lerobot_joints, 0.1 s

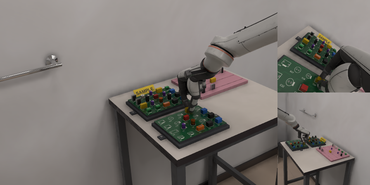R joints -18 12 109 -39 28 38, 667 170 47, 5 1 -100, 100 -4 5, 0, tips 22 55 176, 23 81 177, 9 64 89, -15 61 79, -31 59 72. Torso joints 347. Base. Camera -234 803 654, 81 -39 -44, -46 -88 -8
{"j1.pos": -18.1, "j2.pos": 11.6, "j3.pos": 109.0, "j4.pos": -38.7, "j5.pos": 27.9, "j6.pos": 38.3, "grip.pos": 0, "thumb_x.pos": 21.7, "thumb_y.pos": 55.0, "thumb_z.pos": 175.7, "index_x.pos": 22.7, "index_y.pos": 80.7, "index_z.pos": 177.4, "middle_x.pos": 9.5, "middle_y.pos": 64.2, "middle_z.pos": 89.1, "ring_x.pos": -14.6, "ring_y.pos": 61.0, "ring_z.pos": 79.1, "little_x.pos": -31.4, "little_y.pos": 59.4, "little_z.pos": 72.1, "t1.pos": 347.5, "forward.pos": 0.0, "left.pos": 0.0, "turn_left.pos": 0.0}

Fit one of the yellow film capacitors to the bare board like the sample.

{"j1.pos": -18.0, "j2.pos": 11.6, "j3.pos": 108.4, "j4.pos": -37.8, "j5.pos": 28.7, "j6.pos": 36.7, "grip.pos": 0, "thumb_x.pos": 27.1, "thumb_y.pos": 99.2, "thumb_z.pos": 153.6, "index_x.pos": 31.6, "index_y.pos": 37.8, "index_z.pos": 154.6, "middle_x.pos": 9.4, "middle_y.pos": 63.4, "middle_z.pos": 88.9, "ring_x.pos": -14.1, "ring_y.pos": 60.7, "ring_z.pos": 79.4, "little_x.pos": -30.8, "little_y.pos": 59.3, "little_z.pos": 72.1, "t1.pos": 347.4, "forward.pos": -0.1, "left.pos": 0.0, "turn_left.pos": 0.0}
